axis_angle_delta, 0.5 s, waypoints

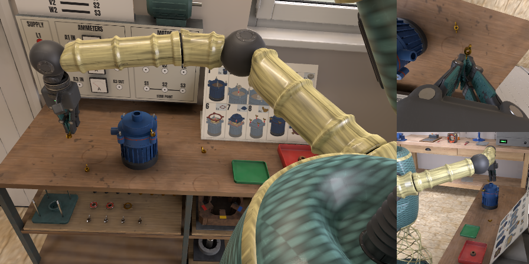R 765 304 144, 13 -5 -99, 44 90 1, 2. Base. Camera -17 257 693, 71 -35 -62, -38 -92 7

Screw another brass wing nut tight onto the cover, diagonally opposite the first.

position: 2.4 -9.7 5.7; rotation: -0.01 0.00 1.00 51.0; gripper: 0.0
